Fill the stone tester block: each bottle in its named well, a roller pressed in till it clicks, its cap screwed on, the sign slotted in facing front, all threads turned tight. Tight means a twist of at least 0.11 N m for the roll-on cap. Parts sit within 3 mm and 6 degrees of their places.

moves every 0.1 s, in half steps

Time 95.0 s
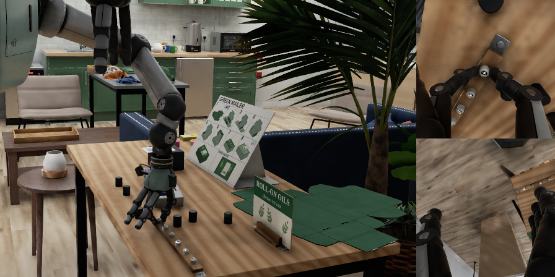C513 R461516466500600500494500600126t500425645i523574647m500574647r477574647e410444412 L471634589497600498567503574013t500514645i523406636m500483647r477405636e444523647

Lt500500498i500495496m500506497r500496496
L496498503t500506500i500490492m500499500r500491493
Lt500507500m500498500
Lt500508501m500497500r500495496
Lt500504500
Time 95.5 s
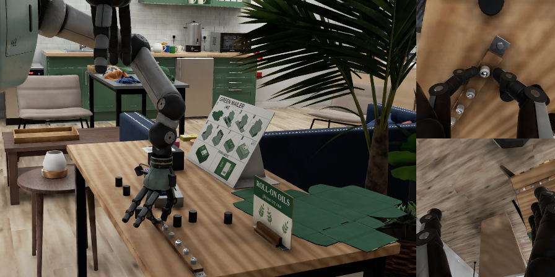C513 R461516466500600500494500600126t500425645i523574647m500574647r477574647e410444412 L471634590497600497566504575020t500519645i523398630m500482646r477398630e443523648

Lm500499500
hold
L500498498
hold
hold
hold
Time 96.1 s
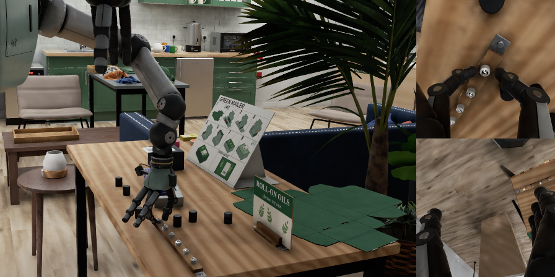C513 R461516466500600500494500600126t500425645i523574647m500574647r477574647e410444412 L471634589497600497566504575023t500521644i523398629m500481646r477397629e443523647

L498498502500502498500t500498500m500503500
Lt500496500m500505500
L498500500
Lt500496500m500505500
Lt500496500m500505500
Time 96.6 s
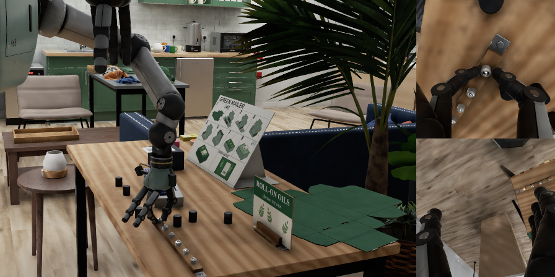C513 R461516466500600500494500600126t500425645i523574647m500574647r477574647e410444412 L471633589498600497567504574014t500517644i523398629m500485647r477397629e443523648

Lt500496500m500502500
Lt500496501m500499500
Lt500497499i500501501m500508497r500501501
Lt500492496i500505505m500517493r500504504
Lt500488494i500506505m500525489r500506505
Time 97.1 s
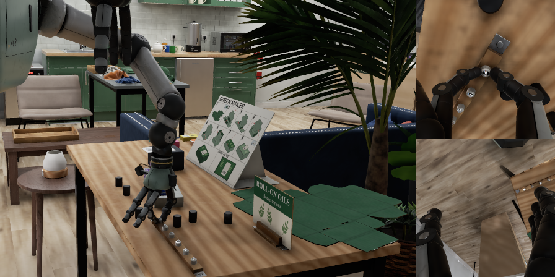C513 R461516466500600500494500600126t500425645i523574647m500574647r477574647e410444412 L471634589498600497567504574010t500515644i523400631m500487646r477399631e443523648

Li500506505m500522490r500507506
Lt500487494i500507506r500506505
Li500505504r500506505
Lr500506505
Li500503502
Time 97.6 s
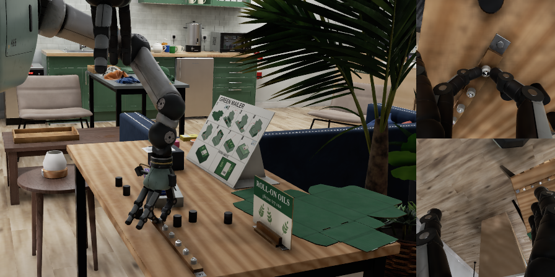C513 R461516466500600500494500600126t500425645i523574647m500574647r477574647e410444412 L471634589498600497567504574009t500514644i523410639m500488646r477409638e443523648

L498492500
L498480500
L497460510
L496436527500504500500
L491428552500510500500
